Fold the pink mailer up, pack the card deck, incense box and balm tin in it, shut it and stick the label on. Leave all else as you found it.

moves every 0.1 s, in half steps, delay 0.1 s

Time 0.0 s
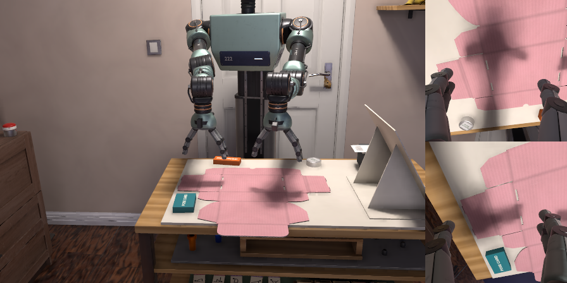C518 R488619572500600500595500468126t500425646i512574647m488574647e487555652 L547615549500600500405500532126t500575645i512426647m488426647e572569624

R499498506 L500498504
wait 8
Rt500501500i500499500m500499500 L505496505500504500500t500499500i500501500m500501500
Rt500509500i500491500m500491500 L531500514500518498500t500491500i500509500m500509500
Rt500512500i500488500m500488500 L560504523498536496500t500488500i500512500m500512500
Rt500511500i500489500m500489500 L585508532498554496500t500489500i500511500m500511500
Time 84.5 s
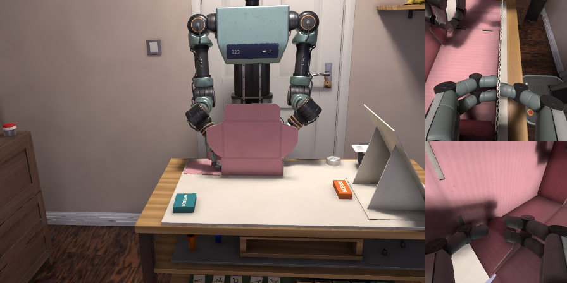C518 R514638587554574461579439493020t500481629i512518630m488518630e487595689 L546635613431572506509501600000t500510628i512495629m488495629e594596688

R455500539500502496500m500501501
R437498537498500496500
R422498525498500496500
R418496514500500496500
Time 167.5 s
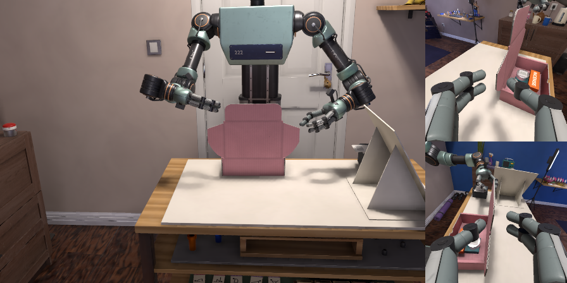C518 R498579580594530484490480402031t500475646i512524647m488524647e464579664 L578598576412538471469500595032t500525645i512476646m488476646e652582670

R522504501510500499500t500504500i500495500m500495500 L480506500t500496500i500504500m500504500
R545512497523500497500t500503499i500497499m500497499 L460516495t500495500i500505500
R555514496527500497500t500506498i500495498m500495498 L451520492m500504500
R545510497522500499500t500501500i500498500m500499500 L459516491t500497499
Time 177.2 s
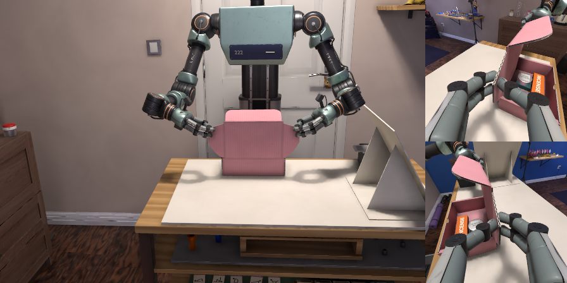C518 R493602582588537470467500405000t500495643i512509646m488510645e464587676 L569602574412538471469500595000t500509645i512495646m488493646e639589668

R510500533500534500500 L498498534500488500500
R516500536500540500500 L494498537500484500500
R520500535500542498500 L488500537500480500500
R524502533500540498500 L482500534500474500500
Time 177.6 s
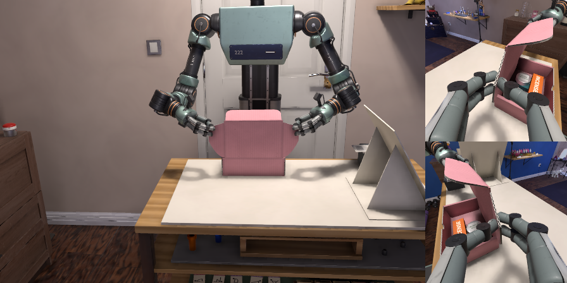C518 R495603587579538452448499414000t500496643i512509646m488511646e465592692 L569603579415538464461500592000t500508644i512495645m488493646e643588676

R530502532500536498500 L476502535500470500500
R535504530500534498500 L471504537500466502500
R535508526500532498500 L470506533500468502500
R535508524500530500500 L468508530500468500500m500515492
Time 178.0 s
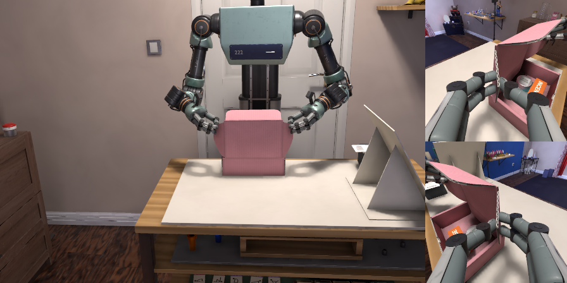C518 R499603593564538433427500431000t500495644i512510646m488510645e474597709 L566603586424538447443500582000t500509645i512494645m488495645e638591691

R536512520500526500500 L471510527500474500500
R534514518500522500500 L471514525502478500500
R529522524502514500500m500489495 L474522529502486498500m500514493
R522536533 L481534538
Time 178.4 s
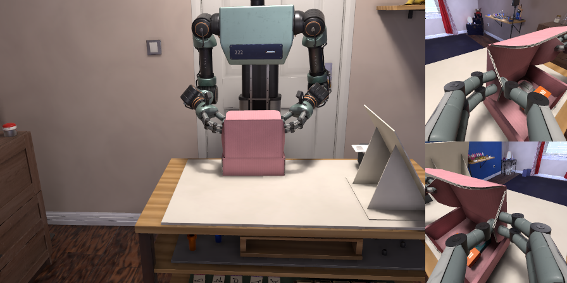C518 R504604597550536421416499446000t500494645i512512646m488509645e493597720 L562604591435536433428501570000t500510645i512492645m488495645e618594707

R518546536t500519488i500477491 L489544539i500520491
R512548532 L494548534502504500500
R509548525i500474489 L495546526
R508548521 L495546522
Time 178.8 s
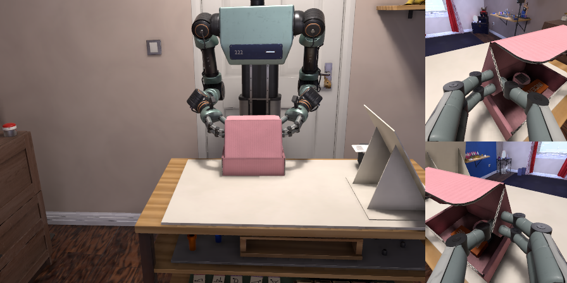C518 R507611604545536418413499452001t500495644i512515647m488511645e498595729 L560611599440536429424501565001t500509645i512488647m488492646e611591718

R506548517 L496548518
R505548513 L496546514
R505540509 L497536508
Ri500476490m500490497 L498524504
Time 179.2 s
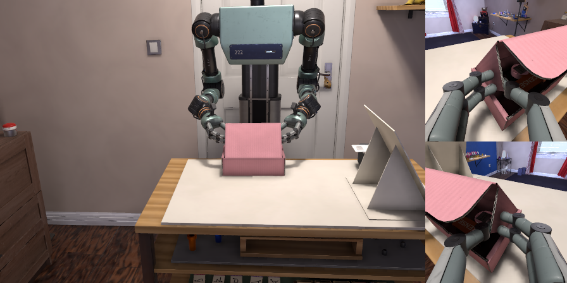C518 R507618608545536418412499452002t500492645i512514647m488509645e498594732 L561618602440536428424501565002t500511646i512489647m488494645e610589721

Lt500477487i500521492
hold
hold
Rt500517491i500482493m500496499 L496506500t500488494i500511496m500507497
Rt500513494i500485495m500499500 L496504500t500499500i500501500m500500501
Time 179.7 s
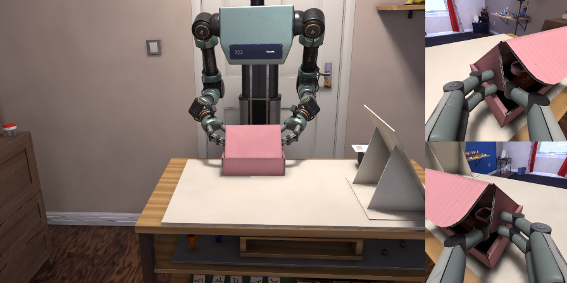C518 R507620608545536418412499452002t500492645i512514647m488508645e498594733 L561620603440536428423501564002t500511646i512489647m488494645e610589722

Rt500510495i500487496m500502501 L496502500t500502500i500499500m500498500
Rt500508496i500489496m500504501 L496498498t500503500i500497500m500497500
R502508498t500506497i500490497m500504501 Lt500503499i500496499m500496499
Rt500505498i500491498m500499500 L498496502t500507499i500492499m500490500
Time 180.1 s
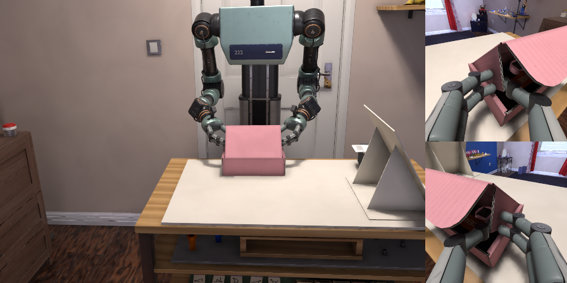C518 R507621608545536419413500451004t500491645i512514647m488510646e498594733 L560621603439537430425501566007t500514646i512487647m488493646e611589721

Rt500504498i500492498m500499499 L502496520t500507500i500491500m500489501
L508496537502504500500i500493500
Rt500504498i500493498 L525494541502516500500i500498501
Rm500501500 L542492535498530500500t500501500
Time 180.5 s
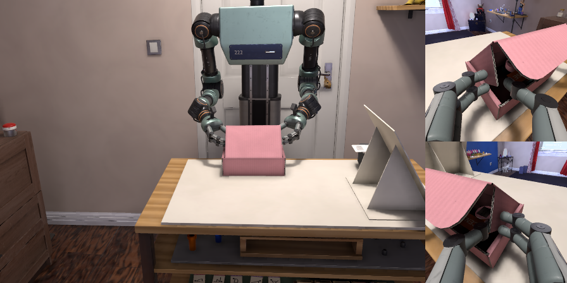C518 R507621608546537419413500450005t500490646i512514647m488510645e497594733 L561620608437538432427500568023t500521646i512478646m488482646e613588724

Ri500494499m500501501 L552488518491544495500i500502500
Rt500504499 L548484504481550492500
L529478489466548484500
L508474481450542480500m500499500
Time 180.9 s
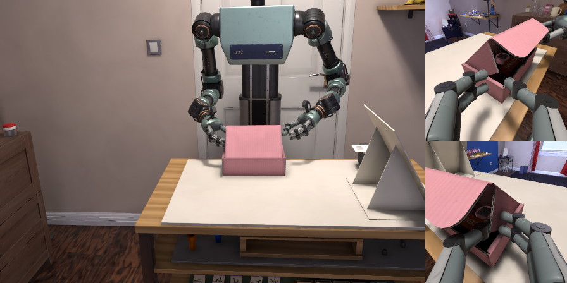C518 R507621608546537419413500450005t500490646i512514647m488511646e497594733 L571617612420536451452510587024t500521646i512480647m488481646e645582714

L497472475442540479500
L495474477440540477500
L497474477440540477500
L496476479440540477500
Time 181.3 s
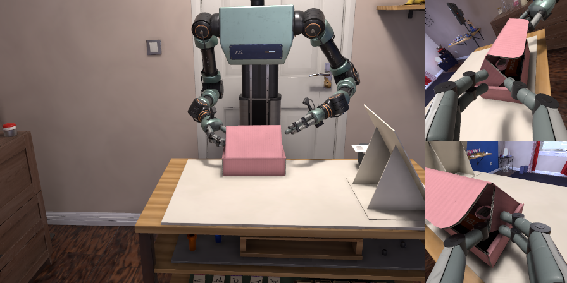C518 R507621608546537419413500450005t500490646i512514648m488511646e497594733 L570612608414532461478547586024t500521646i512480646m488480646e652581702

L496478479440540477500
L496478479440540477500
L496476479440542477500
L496476479440542477500
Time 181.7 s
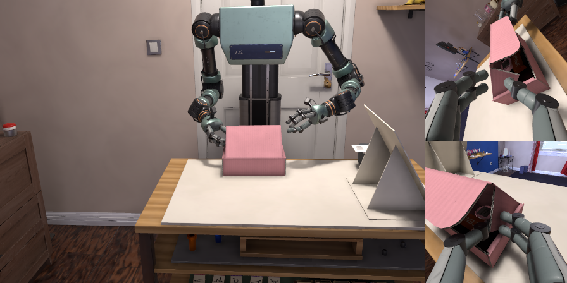C518 R507621608546537419413500450005t500490646i512514648m488511646e497594733 L570607604409532473511580560024t500521646i512480646m488480646e653582692

L494476481440540477500
L494476481440540477500
L494474479440540477500
L494474479442540477500
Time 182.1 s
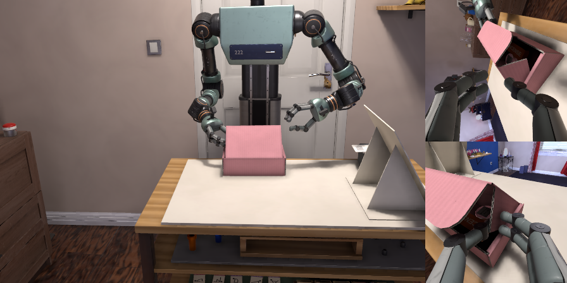C518 R507621608546537419413500450005t500490646i512514648m488511646e497594733 L569602599409540487539592508024t500521646i512480646m488480646e651584682

L494474479442540477500
L495472477442538477500
L477478471456532477500
L456488465477524475500
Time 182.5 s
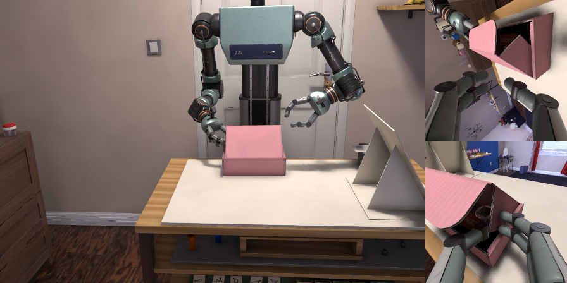C518 R507621608546537419413500450005t500490646i512514648m488511646e497594733 L568597594414551493549577459024t500521646i512480646m488480646e646586672

L430508459511504477500
L412526459543484481500
L406538465556474483500
L409544471554472484500
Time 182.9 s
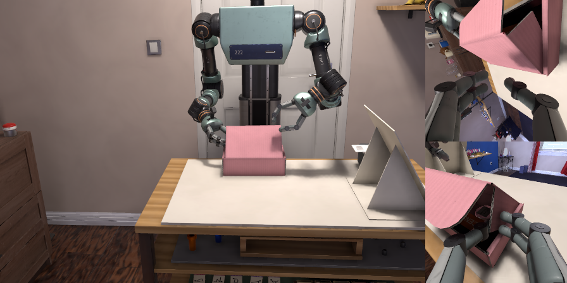C518 R507621608546537419413500450005t500490646i512514648m488511646e497594733 L553600586422563501559574470024t500521646i512480646m488480646e619592659

L433548490538480488500
L463550508
L484534512
L495514507
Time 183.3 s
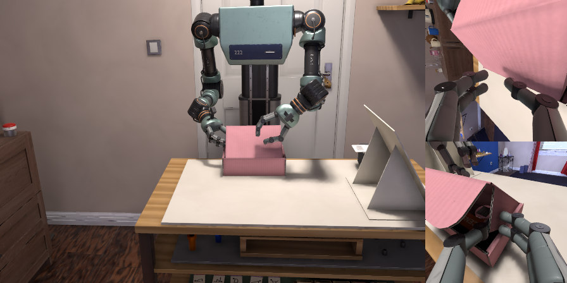C518 R507621608546537419413500450006t500490646i512513648m488511646e497594733 L540611584426567508567574493024t500521646i512480646m488480646e599592655

hold
L502500500500500500500
hold
Rt500503499i500496499
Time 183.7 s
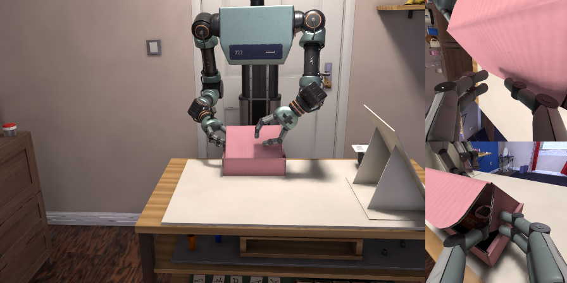C518 R507621608546537419413500450006t500490646i512514648m488511646e497594733 L540612585426567507567574493024t500521646i512480646m488480646e599592656

R502500502t500501499i500498499 L503502504
R502498502t500499500i500501500 L505506509500498500500
R502496500t500498500i500502500m500502500
R502494500t500497500i500503500m500504500
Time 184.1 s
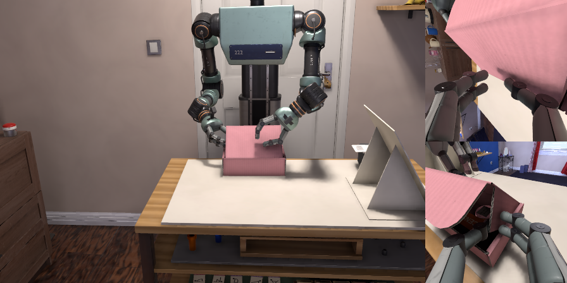C518 R507621608546537420413500450007t500489646i512514648m488511646e497594733 L540613585426567507567574494024t500521646i512480646m488480646e599593657

R502494502t500496500i500504500m500505500
R502494504t500490499i500508499m500509500
R502494518t500492499m500506500
R502494536i500503499
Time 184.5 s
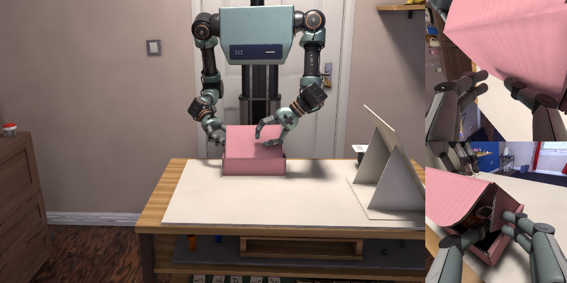C518 R508620608547537420414500450019t500482646i512520647m488518646e497594733 L540613585426567507567574494024t500521646i512480646m488480646e599593657

R488494547500488500500i500499500 Lt500501500
R468492547498474500500i500498500
R453488537493458507500
R451482524484450514500
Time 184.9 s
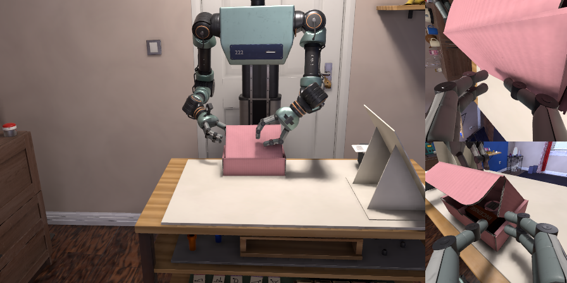C518 R504619618556537426421499439025t500479645i512521647m488520646e486592739 L541613586426567507567574494023t500520645i512480646m488480646e599593657

R468474512471452525500
R491470505458458535500
R508468503451464540500
R510466501447464540500
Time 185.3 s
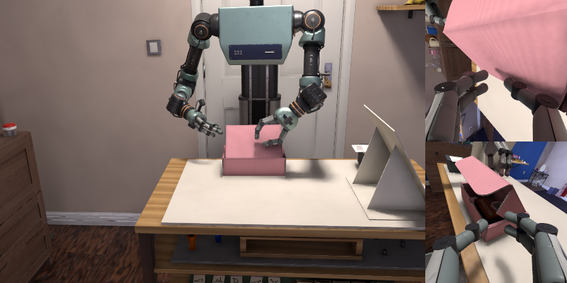C518 R499614620571535439448469421024t500479645i512520647m488520646e464589735 L540613585426567507567574494023t500521645i512480646m488480646e599593657

R506470501449464540500 Lt500502500
R504472498449464540500
R504470498449464540500
R506470499447464540500
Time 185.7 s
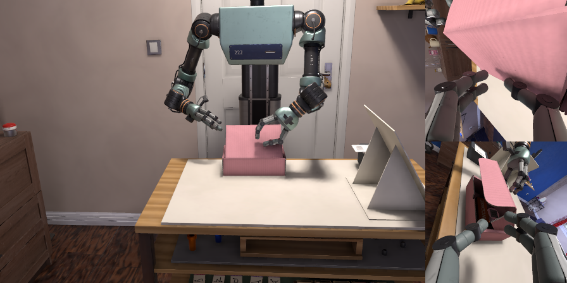C518 R500608620576535445482430431024t500479645i512520647m488520646e460589732 L540613586426567507567574494024t500521645i512480646m488480646e599593657

R506468499447464542500
R506470501449464540500 Lt500502501
R506468501449464540500
R508470501451466538500
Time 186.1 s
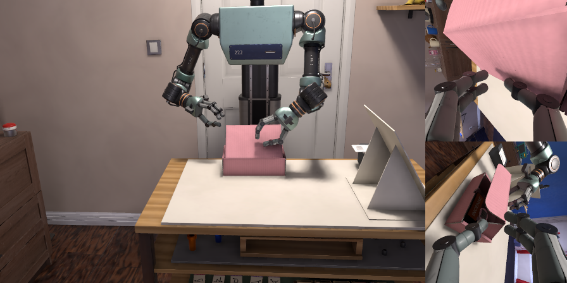C518 R501603620578538451517411458024t500479645i512520647m488520646e457589728 L540613586426567507567574494024t500521645i512480646m488480646e599593657

R536478506471476527500
R571492513497492510500
R597506518521510492500
R600516520536520482500
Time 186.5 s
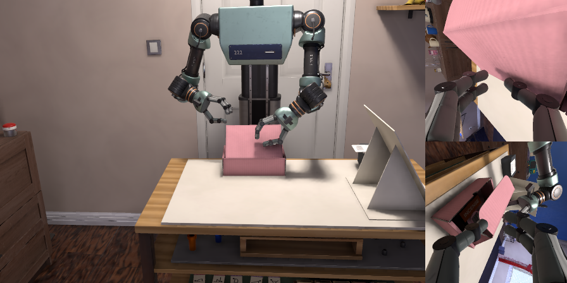C518 R511599621578543455538410479024t500478645i512520647m488520646e466593724 L540613585426567507567574494024t500521645i512480646m488480646e599593657

R585526512532518482500 Lt500502501
R559536499520510488500
R529530495509502495500
R508514499
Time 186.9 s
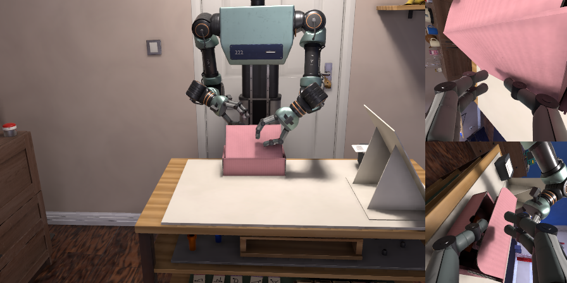C518 R526605622578543455525412459024t500478645i512520647m488520646e498596724 L541613586426567507567574494023t500521645i512480646m488480646e599593657

R500502502500500500500
R500498502
hold
R500508498 L500498502
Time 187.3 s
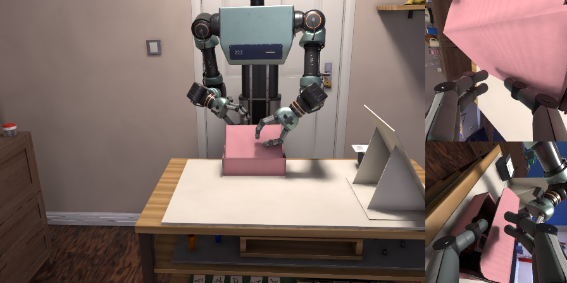C518 R527606622578544456525413459024t500478645i512520647m488520646e500596724 L540613585426567507567574494024t500521646i512480646m488480646e599593657

R498522496 L500498500
R499532494
R499532494 L500498502
R499530492m500500501 L500500504
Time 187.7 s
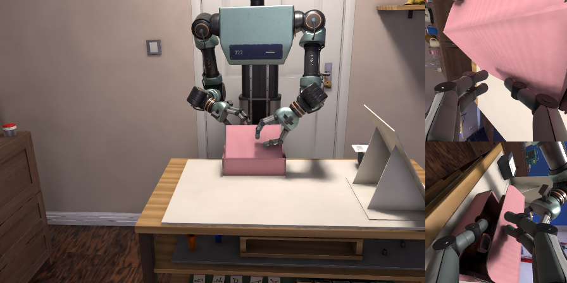C518 R526611621578543456525412459025t500478645i512520647m488521646e499596723 L540613585426567507567574494024t500521646i512480646m488480646e599593657

R501530492 L501502506
R499530490m500498500 L501502506
R499526490m500498500 L501502506
R499522488 L501504506
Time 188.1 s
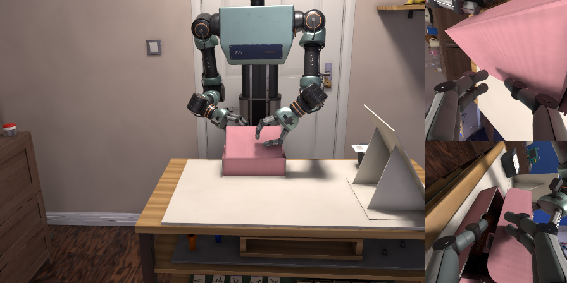C518 R526617619579543456525412459025t500478645i512520647m488522647e499596722 L541613586426567507567574494024t500521646i512480646m488480646e599593658

R499518488m500497500 L501504508
R499516492 L501504508
R500516500 L499506510
R501518506 L499508510
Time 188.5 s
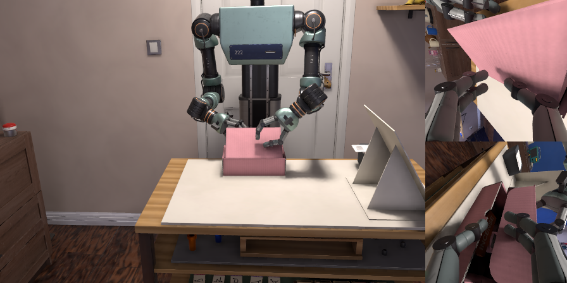C518 R526621617579543456525412459024t500478645i512520647m488520647e498597720 L541614587426567506567574494024t500521646i512480646m488480646e600593659

R501518508 L501510512
R499518508 L501510512
R499516506 L501512510
R502510504m500501499 L499510508t500504501
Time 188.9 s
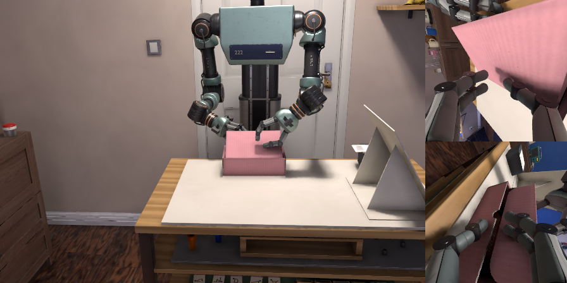C518 R526626618578543456525412459024t500478645i512520647m488518647e498597721 L541615588426567506567574493022t500519645i512480646m488480646e600594660

R500502502 Lt500505501
Rm500502500 L499504506
Rm500503501 Lt500506501
Rm500503501 Lt500507502
Rm500504501 L499506508
R498498500 L499510512t500508502
